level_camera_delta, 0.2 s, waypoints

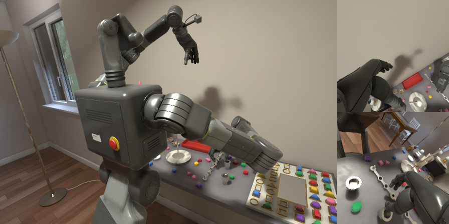R 230 537 809, 0 100 0, -98 0 21, 39, tips 15 20 124, 24 74 125, 6 74 125, -10 41 66, -21 39 60. L 116 17 901, 0 100 0, -58 0 -81, 96, tips 15 12 123, 21 -106 124, 4 -106 125, -13 -107 122, -28 -104 102. Base. Camera 608, -3 29 96, 100 9 0

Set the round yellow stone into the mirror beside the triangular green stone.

R447503530500504500501t500500500i500501500m500500500l501500500 L500500500500500500500 B500500500
